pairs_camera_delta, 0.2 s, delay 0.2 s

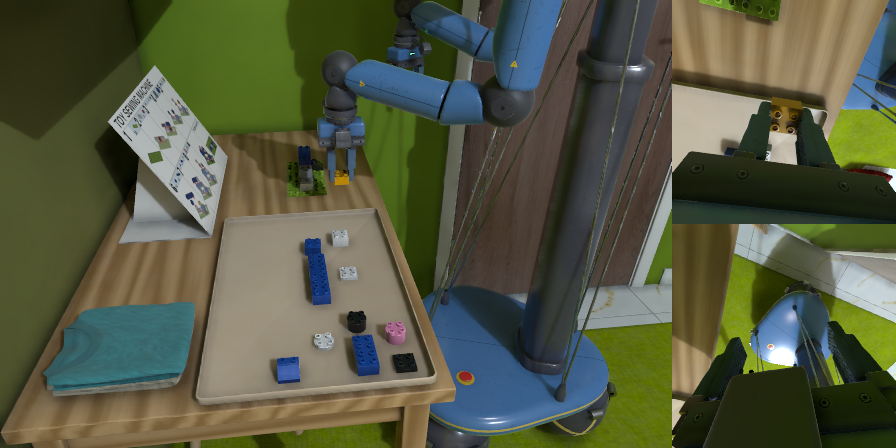R 189 -370 1426, 2 86 51, 78 -33 53, 94. L 11 -109 1115, 1 86 51, 99 -6 9, 30. Base. Camera 574, -2 -86 -51

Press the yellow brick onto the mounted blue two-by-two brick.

R: position x=+0 y=+0 z=+0 | L: position x=-40 y=-55 z=+78 rotation rx=+0.5 ry=+0.3 rz=+0.4 grip=-30 | base forward=+0 left=+0 turn_left=+0.0
